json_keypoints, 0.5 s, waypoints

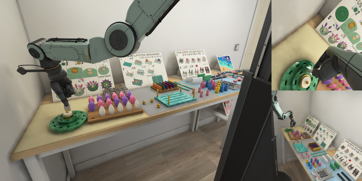R 687 -38 83, -37 18 -91, 49 -80 -35, 0, tips 20 45 149, 23 63 151, 8 54 75, -14 52 67. Base. Camera 208 425 357, 24 -90 -36, -97 -25 -2
{"arm": {"points": [731.9, -59.4, 192.0, 682.4, -30.2, 86.2, 692.2, -46.1, 79.1], "thumb": [20.1, 45.2, 148.5], "index": [22.7, 63.2, 150.5], "middle": [8.2, 54.3, 75.4], "ring": [-13.8, 52.1, 67.0]}, "base": [0.0, 0.0, 0.000]}

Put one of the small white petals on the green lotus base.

{"arm": {"points": [731.1, -59.2, 184.9, 681.7, -30.0, 79.0, 691.5, -45.9, 71.9], "thumb": [21.1, 48.8, 147.6], "index": [23.0, 60.3, 149.6], "middle": [8.2, 54.3, 75.3], "ring": [-13.7, 52.1, 66.9]}, "base": [0.3, 0.0, 0.000]}
